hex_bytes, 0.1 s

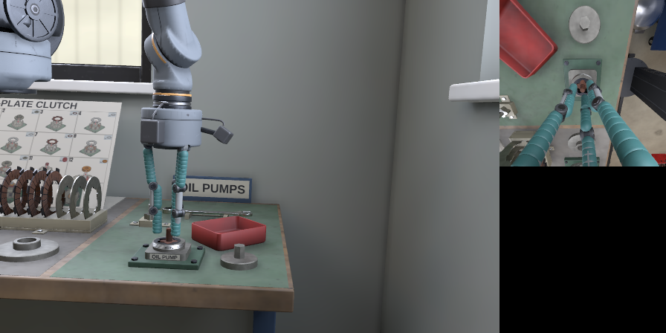R -130 207 782, -1 100 -1, 65 0 -76, 25. Base. Camera 1129, 0 13 99, 100 -4 0

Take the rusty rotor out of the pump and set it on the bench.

7FE80282D7FF7FF7E9D18800800800
